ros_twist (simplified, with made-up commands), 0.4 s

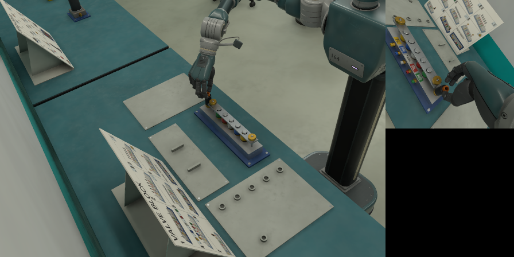R 455 -272 912, 1 0 -100, 88 47 1, 21, tips 15 29 125, 24 65 125, 7 64 125, -10 40 66, -21 39 60. Base. Camera 957 577 1733, -31 -63 -71, -84 54 -11

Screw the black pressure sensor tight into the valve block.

twist: {linear: {x: 0.000, y: 0.000, z: -0.002}, angular: {x: 0.00, y: 0.00, z: 0.00}}
gripper: {position: 0.015}
thumb: {thumb_x: 0.000, thumb_y: -0.004, thumb_z: 0.000}
index: {index_x: 0.000, index_y: -0.014, index_z: 0.000}
middle: {middle_x: 0.000, middle_y: -0.018, middle_z: 0.000}
ring: {ring_x: 0.000, ring_y: 0.000, ring_z: 0.000}
little: {little_x: 0.000, little_y: 0.000, little_z: 0.000}
cmd_vel: {linear: {x: 0.000, y: 0.000}, angular: {z: 0.000}}
